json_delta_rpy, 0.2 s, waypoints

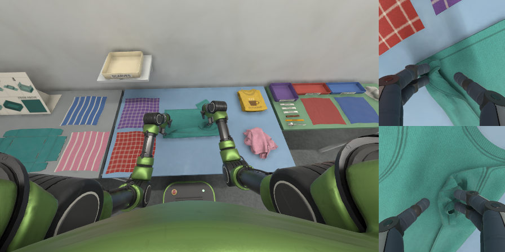R 582 -145 803, -2 -2 -100, -85 -52 3, 40, tips 0 -29 146, 12 28 147, -12 28 147. L 521 134 804, -2 1 -100, 84 -54 -2, 39, tips 0 29 146, 12 -28 147, -12 -28 147. Base. Camera 98 -3 1621, 48 -2 -88, -4 -100 0

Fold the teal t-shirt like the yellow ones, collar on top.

{"right": {"position": {"x": 1.9, "y": -0.1, "z": 14.9}, "thumb": {"thumb_x": 0.0, "thumb_y": -0.1, "thumb_z": 0.0}, "index": {"index_x": 0.0, "index_y": 0.2, "index_z": -0.1}, "middle": {"middle_x": 0.0, "middle_y": 0.2, "middle_z": -0.1}}, "left": {"position": {"x": 1.3, "y": 0.0, "z": 14.4}, "thumb": {"thumb_x": 0.0, "thumb_y": 0.1, "thumb_z": 0.0}, "index": {"index_x": 0.0, "index_y": 0.4, "index_z": -0.1}, "middle": {"middle_x": 0.0, "middle_y": 0.0, "middle_z": -0.1}}}
